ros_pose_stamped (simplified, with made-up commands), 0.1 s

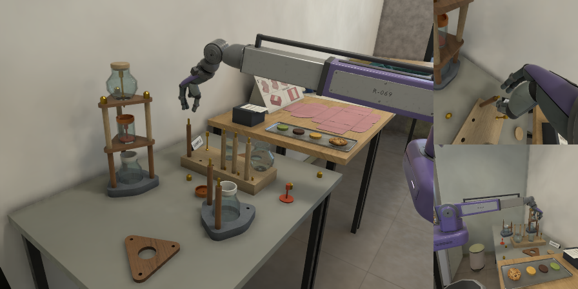R 846 -79 242, -1 1 -100, 94 -34 -1, 27, tips 15 27 122, 23 69 123, 6 68 123, -9 31 78, -18 33 70. Base. Camera 355 941 587, 32 -86 -40, -93 -36 2
pose: {position: {x: 0.8456, y: -0.0789, z: 0.2422}, orientation: {x: -0.818, y: -0.575, z: 0.001, w: 0.006}}
gripper: {position: 0.0269}
thumb: {thumb_x: 0.0152, thumb_y: 0.0267, thumb_z: 0.1218}
index: {index_x: 0.0234, index_y: 0.0687, index_z: 0.1225}
middle: {middle_x: 0.0062, middle_y: 0.0683, middle_z: 0.1227}
ring: {ring_x: -0.0086, ring_y: 0.0313, ring_z: 0.0784}
little: {little_x: -0.0183, little_y: 0.0325, little_z: 0.0704}
base: {forward: 0.0000, left: 0.0000, turn_left: 0.000}

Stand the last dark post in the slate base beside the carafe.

pose: {position: {x: 0.8547, y: -0.0898, z: 0.2257}, orientation: {x: -0.818, y: -0.575, z: 0.000, w: 0.003}}
gripper: {position: 0.0271}
thumb: {thumb_x: 0.0149, thumb_y: 0.0266, thumb_z: 0.1217}
index: {index_x: 0.0233, index_y: 0.0685, index_z: 0.1224}
middle: {middle_x: 0.0062, middle_y: 0.0685, middle_z: 0.1227}
ring: {ring_x: -0.0089, ring_y: 0.0306, ring_z: 0.0774}
little: {little_x: -0.0180, little_y: 0.0328, little_z: 0.0710}
